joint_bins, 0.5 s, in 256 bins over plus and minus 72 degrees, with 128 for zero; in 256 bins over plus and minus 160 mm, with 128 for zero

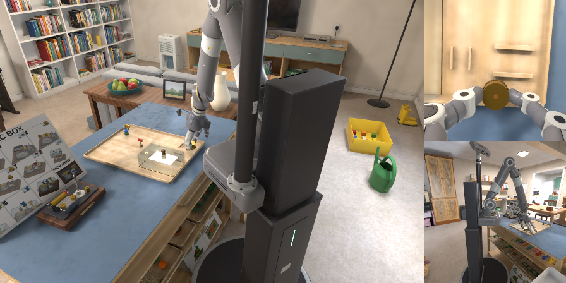R joints -9 20 -6 141 51 13 4, 449 59 853, 20 13 -97, 56 -83 0, 31, tips 0 -28 176, 30 108 170, 0 26 178, -30 107 170. Torso joints 746. Base. Camera -539 561 1566, 72 -45 -54, -53 -85 0

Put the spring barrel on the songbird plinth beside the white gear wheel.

116 123 115 128 115 135 139 27 128 128 128 128 123 130 128 128 128 128 123 131 128 128 128 128
